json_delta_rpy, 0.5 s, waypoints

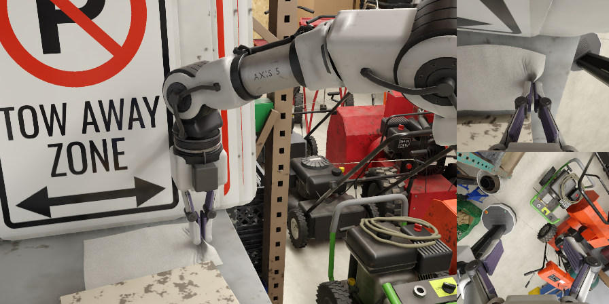R 415 -602 1452, 0 0 -100, 0 -100 0, 96. L 494 402 1271, 0 0 -100, -67 -74 0, 3. Camera 129 928 1675, 47 -79 -40, -86 -51 0

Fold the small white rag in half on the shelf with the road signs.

{"right": {"position": {"x": -1.0, "y": 0.0, "z": 0.3}, "rotation": {"roll": 0.0, "pitch": -0.1, "yaw": 0.0}}, "left": {"position": {"x": 8.4, "y": 9.6, "z": 37.5}, "rotation": {"roll": 0.4, "pitch": 0.1, "yaw": 0.1}, "grip": 0.05}}
